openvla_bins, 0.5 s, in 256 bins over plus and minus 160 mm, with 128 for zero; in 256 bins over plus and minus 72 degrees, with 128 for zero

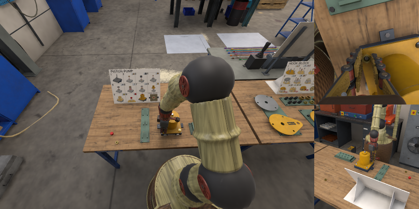R 47 182 899, 0 61 79, 13 -79 60, 18. Base. Camera 1734, 0 -61 -79

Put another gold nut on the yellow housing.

128 128 128 128 189 208 17 128 128 128
